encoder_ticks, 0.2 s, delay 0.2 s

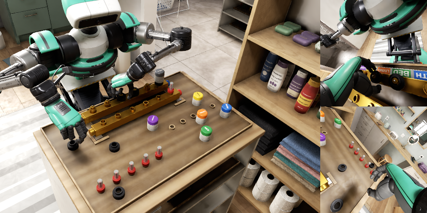R joints 111 67 -66 97 89 -81 11, 582 -299 1022, 0 0 -100, 94 35 0, 28, tips 15 25 124, 24 68 125, 6 68 126, -10 40 66, -21 39 59. L joints 117 28 -86 98 135 -84 -70, 404 -16 941, 0 0 -100, 77 63 0, 47, tips 15 -16 124, 24 -78 125, 6 -78 126, -10 -39 65, -21 -39 59. Torso joints 131. Base. Camera 1216 -487 1707, -57 49 -66, 60 80 6
3309,2807,1298,3154,3057,1121,2168,28,15,25,124,24,68,125,6,68,126,-10,40,66,-21,39,59,3376,2370,1065,3158,3583,1088,1253,47,15,-16,124,24,-78,125,6,-78,126,-10,-39,65,-21,-39,59,131,0,0,2048

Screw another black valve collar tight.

3309,2808,1299,3155,3056,1120,2168,27,15,26,124,24,68,125,6,68,126,-10,40,66,-21,39,59,3514,2539,954,3408,3406,1430,1849,47,15,-16,124,24,-78,125,6,-79,126,-10,-40,66,-21,-39,58,131,0,0,2048
